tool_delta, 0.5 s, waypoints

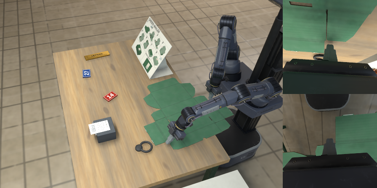R 512 1328 1273, 0 100 0, 43 0 -90, 0. L 193 1324 900, -43 88 -21, 43 0 -90, 0. Base. Camera 1350, 2 72 70, 100 -3 0

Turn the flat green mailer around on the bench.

R489490515500500491501 L518509503499508492501 B500500500
